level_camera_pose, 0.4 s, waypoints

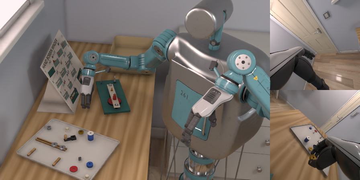R -174 1082 1499, -1 100 0, -21 -1 -98, 16, tips 16 31 124, 23 61 125, 6 63 125. L 215 684 839, 0 100 0, 76 0 65, 96, tips 15 12 123, 21 -106 124, 4 -106 125. Base. Camera 1188, 3 55 83, 100 -5 0
R457771625499600500479499402016t500500500i500500500m500500500 L554671460500600500576500565096t500500500i500500500m500500500 B500500500

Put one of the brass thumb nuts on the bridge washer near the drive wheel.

R480774643500600500516500401001t502525491i498488496m500487494
